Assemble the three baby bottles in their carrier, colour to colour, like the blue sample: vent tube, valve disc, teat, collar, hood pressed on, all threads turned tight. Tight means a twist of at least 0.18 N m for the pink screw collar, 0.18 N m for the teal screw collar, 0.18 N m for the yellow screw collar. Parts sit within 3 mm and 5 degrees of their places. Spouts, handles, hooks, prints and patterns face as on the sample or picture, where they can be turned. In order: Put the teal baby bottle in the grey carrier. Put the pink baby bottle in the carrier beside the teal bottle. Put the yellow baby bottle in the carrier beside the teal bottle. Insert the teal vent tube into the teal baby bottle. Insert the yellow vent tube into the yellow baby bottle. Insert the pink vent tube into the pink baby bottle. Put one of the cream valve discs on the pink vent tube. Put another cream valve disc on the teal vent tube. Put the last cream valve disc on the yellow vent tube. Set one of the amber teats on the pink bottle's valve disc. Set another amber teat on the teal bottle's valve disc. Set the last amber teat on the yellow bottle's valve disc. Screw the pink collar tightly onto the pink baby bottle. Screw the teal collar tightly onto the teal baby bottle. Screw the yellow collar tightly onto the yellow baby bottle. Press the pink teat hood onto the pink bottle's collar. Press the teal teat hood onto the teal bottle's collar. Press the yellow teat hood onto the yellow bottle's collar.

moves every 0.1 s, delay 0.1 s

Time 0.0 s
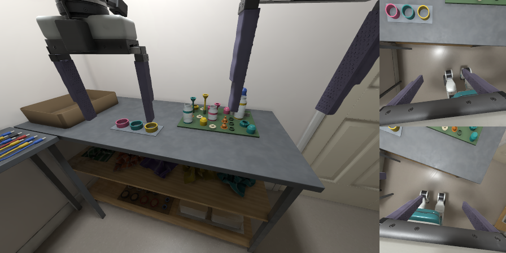C532 R536522297500600500600500494128e590477249 L462536313500600500600500494128e408484263 E504532

hold
R500498500 L500498500
R500494500e500494500 L500494500e500494500
R500488500e500487500 L500488500e500487500
R500483500e500482500 L500483500e500482500
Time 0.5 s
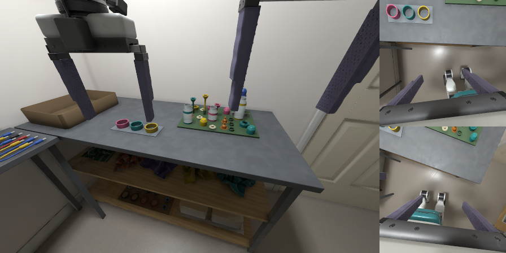C532 R536522297500600500600500494128e589476249 L462535313500600500600500494128e408483263 E504532

R500478500e499480500 L500478500e501480500
R500475500e499479500 L500475500e501479500
R500476500e499479500 L500476500e501479500
R500479500e500480500 L500479500e500480500
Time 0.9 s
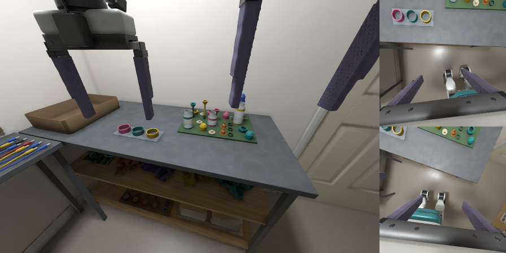C532 R536520297500600500600500494128e589476249 L462534313500600500600500494128e408483263 E504532

R500480500e500480500 L500480500e500480500
R500481500e501480500 L500481500e500480500
R500481500e501480500 L500481500e500480500
R500480500e500480500 L500480500e500480500
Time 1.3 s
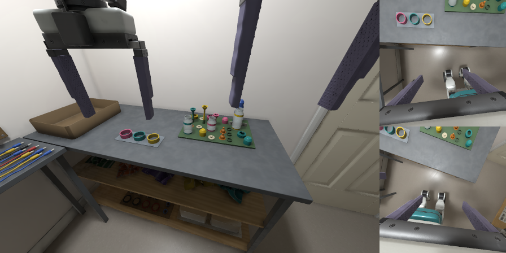C532 R536520297500600500600500494128e589477249 L462534313500600500600500494128e408484263 E504532

R500481500e500480500 L500481500e500480500
R500481500e500480500 L500481500e500480500
R500480500e500480500 L500480500e500480500
R500480500e500480500 L500480500e500480500
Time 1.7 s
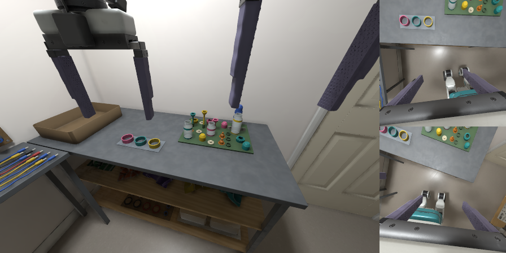C532 R536520297500600500600500494128e589476249 L462534313500600500600500494128e408483263 E504532

R500480500e500480500 L500480500e500480500
R500480500e500480500 L500480500e500480500
R500480500e500480500 L500480500e500480500
R500481500e501480500 L500481500e499480500
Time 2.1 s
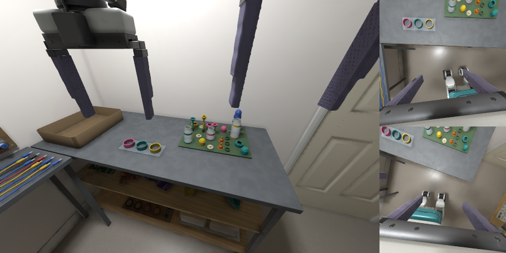C532 R536520297500600500600500494128e589477249 L462534313500600500600500494128e408484263 E504532

R500484500e502480500 L500485500e498480501
R500490500e502484500 L500490500e498485501
R500496500
hold
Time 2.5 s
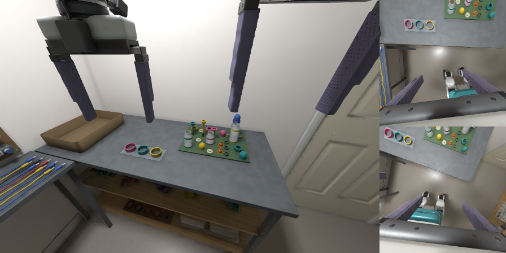C532 R536522297500600500600500494128e590477249 L462536313500600500600500494128e407484264 E504532

hold
R500499500
hold
L500499500
B503500505
B510500516
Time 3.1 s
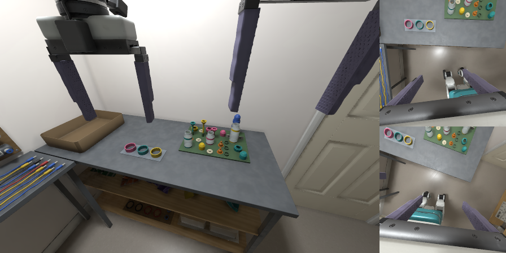C532 R536522297500600500600500494128e590477249 L462536313500600500600500494128e407484264 E504532

B517500528
R499501503 L499501502 B524501539
B531502549
B536502558
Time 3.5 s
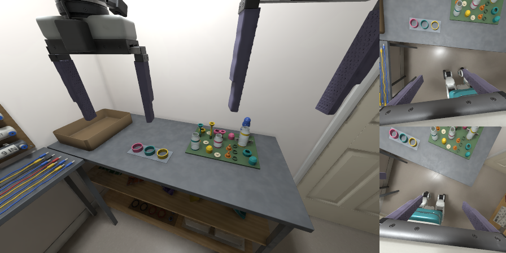C532 R536522297500600500600500494128e589477253 L461535313500600500600500494128e406484264 E504532

L499500501 B540502565
R499500501 L499500500 B544503571
L499500500 B546503575
B547503577
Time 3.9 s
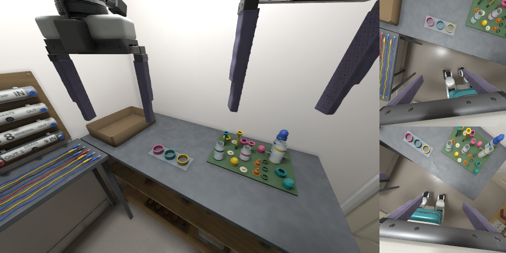C532 R536522297500600500600500494128e588477254 L461535313500600500600500494128e405484263 E504532

B547503576
B546503574
B543503570
B539503565
